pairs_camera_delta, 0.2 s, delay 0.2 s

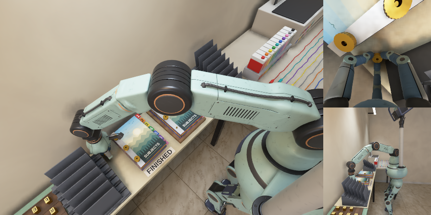R -242 196 841, 6 57 82, -29 80 -53, 20, tips 0 -17 147, 15 9 147, -16 9 147. Base. Camera 803, -6 -57 -82

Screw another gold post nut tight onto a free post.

position x=+0 y=-4 z=-6 grip=-16 thumb thumb_x=+0 thumb_y=+5 thumb_z=-2 index index_x=-5 index_y=-3 index_z=-3 middle middle_x=+6 middle_y=-4 middle_z=-3 | base forward=+0 left=+0 turn_left=+0.0
